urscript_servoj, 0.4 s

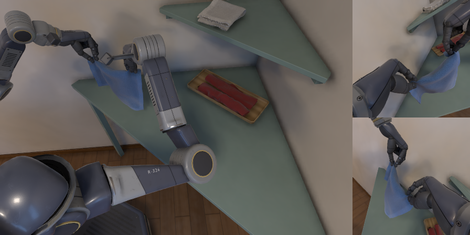R joints 34 70 -56 93 76 -74 1, 534 -45 272, 4 24 -97, 65 73 21, 0, tips 15 49 122, 25 62 125, 4 40 121, -10 43 56, -22 42 51. L joints 39 64 -52 108 48 -88 36, 535 126 272, 14 -20 -97, -97 18 -17, 0, tips 13 -36 126, 24 -49 125, 7 -53 126, -10 -43 56, -22 -42 51. Torso joints 552. Base. Camera 99 -464 776, 51 30 -81, 45 -89 -5
servoj([0.5893, 1.2187, -0.9692, 1.6208, 1.3218, -1.2949, 0.0187]) # right
rq_move(255) # right
set_thumb([0.015, 0.049, 0.122]) # right
set_index([0.025, 0.062, 0.125]) # right
set_middle([0.004, 0.040, 0.121]) # right
set_ring([-0.010, 0.043, 0.056]) # right
set_little([-0.022, 0.042, 0.051]) # right
servoj([0.6804, 1.1153, -0.9075, 1.8799, 0.8369, -1.5329, 0.6277]) # left
rq_move(255) # left
set_thumb([0.013, -0.036, 0.126]) # left
set_index([0.024, -0.049, 0.125]) # left
set_middle([0.007, -0.053, 0.126]) # left
set_ring([-0.010, -0.043, 0.056]) # left
set_little([-0.022, -0.042, 0.051]) # left
set_torso([0.552])
set_base([0.000, 0.000, 0.0000])

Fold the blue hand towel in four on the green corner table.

servoj([0.6775, 1.1558, -0.9894, 1.7766, 1.2798, -1.3299, 0.1009]) # right
rq_move(254) # right
set_thumb([0.017, 0.064, 0.115]) # right
set_index([0.023, 0.051, 0.122]) # right
set_middle([0.004, 0.038, 0.120]) # right
set_ring([-0.011, 0.043, 0.055]) # right
servoj([0.6892, 1.0788, -0.9220, 1.9268, 0.8716, -1.5362, 0.5891]) # left
set_thumb([0.017, -0.062, 0.116]) # left
set_index([0.020, -0.037, 0.121]) # left
set_middle([0.006, -0.042, 0.120]) # left
set_ring([-0.010, -0.042, 0.056]) # left
set_little([-0.021, -0.042, 0.050]) # left
set_base([0.000, 0.000, 0.0003])
